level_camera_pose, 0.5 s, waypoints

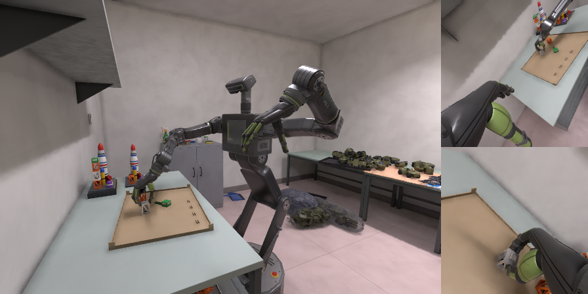R -362 399 904, 0 100 0, -86 0 -51, 29, tips 15 24 124, 23 68 126, 7 68 125, -10 40 60, -21 40 54. L 133 95 587, -1 100 0, 100 1 -4, 96, tips 15 12 123, 21 -106 124, 4 -106 125, -13 -107 122, -28 -104 102. Base. Camera 459, 0 15 99, 100 0 0
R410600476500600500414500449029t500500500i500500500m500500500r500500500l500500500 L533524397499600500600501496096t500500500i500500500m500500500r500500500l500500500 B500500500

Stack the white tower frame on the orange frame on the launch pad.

R407591480500600500414500449014t501513497i499493498m500493498r500501498l500501497
